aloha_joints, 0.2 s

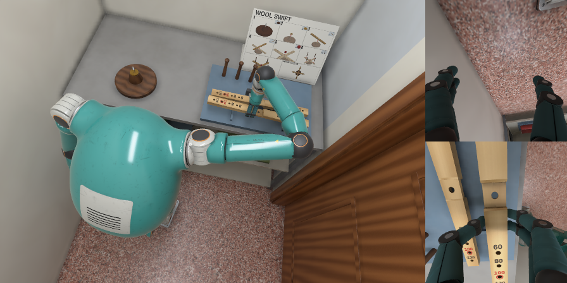R joints 97 108 -61 120 -74 88 32, 415 -377 894, 0 0 -100, -99 -12 0, 29, tips 0 -23 145, 12 23 147, -12 23 146. L joints 23 21 -126 39 -20 -17 -132, -166 299 233, -27 -2 -96, -18 -98 7, 126, tips 0 75 145, 12 -74 147, -12 -74 147. Torso joints 353. Base. Camera -283 -289 1873, 44 3 -90, 29 -95 11
[0.409, 0.368, -2.203, 0.674, -0.343, -0.295, -2.297, 1.00, 0.000, 0.075, 0.145, 0.012, -0.074, 0.147, -0.012, -0.074, 0.147, 1.690, 1.881, -1.057, 2.099, -1.292, 1.531, 0.559, 0.23, 0.000, -0.023, 0.145, 0.012, 0.023, 0.147, -0.012, 0.023, 0.146, 0.353, 0.000, 0.000, 0.000]

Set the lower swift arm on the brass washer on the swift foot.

[0.407, 0.366, -2.202, 0.669, -0.346, -0.292, -2.296, 1.00, 0.000, 0.075, 0.145, 0.012, -0.074, 0.147, -0.012, -0.074, 0.147, 1.776, 1.800, -1.035, 2.139, -1.270, 1.609, 0.697, 0.12, 0.000, 0.007, 0.130, 0.012, -0.001, 0.137, -0.012, 0.000, 0.137, 0.353, 0.000, 0.000, 0.000]
